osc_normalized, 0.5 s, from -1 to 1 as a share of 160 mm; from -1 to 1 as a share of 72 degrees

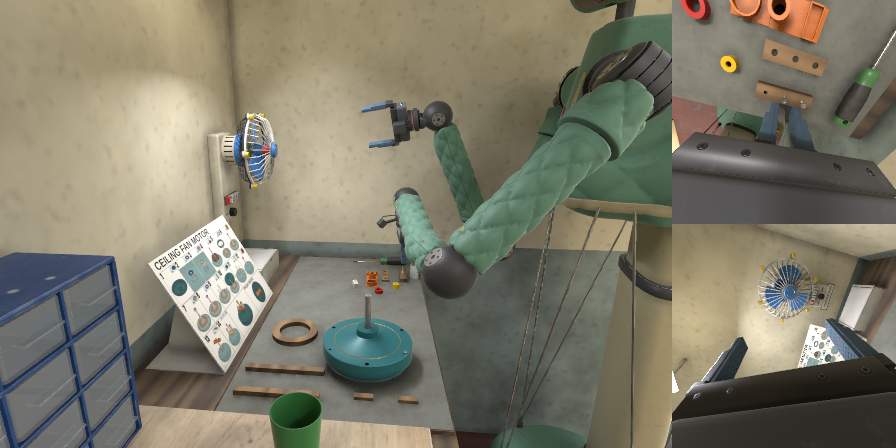R 701 1 1346, 98 11 -17, -10 -42 -90, 110. L 585 -66 900, 0 -1 -100, 25 -97 1, 16. Base. Camera 401 1270 1403, 30 -92 -27, -95 -31 0

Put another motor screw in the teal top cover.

[0.000, 0.000, 0.000, 0.000, 0.000, 0.000, -1.00, 0.007, 0.000, -0.088, 0.000, 0.000, 0.000, 0.71, 0.000, 0.000, 0.000]
